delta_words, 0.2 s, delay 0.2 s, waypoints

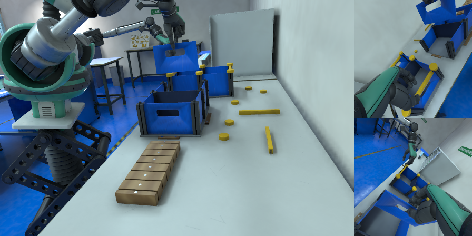R -22 82 1071, 5 100 5, 20 -6 98, 0, tips 15 38 124, 24 52 125, 6 53 125, -10 42 56, -22 42 51. L -73 175 1431, 0 100 -1, -81 0 59, 26, tips 15 -26 124, 23 -67 126, 6 -67 125, -10 -40 66, -21 -39 59. Base. Camera 1184, -4 35 93, 100 10 0

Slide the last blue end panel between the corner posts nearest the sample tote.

R right 20 down 25 away 80 tipaway 1 tipleft 2 open 1t500506498i499496499m500497499r500500500l500500500 L down 1 tipaway 0 close 1t500500500i500500500m500500500r500500500l500501500 B500500500
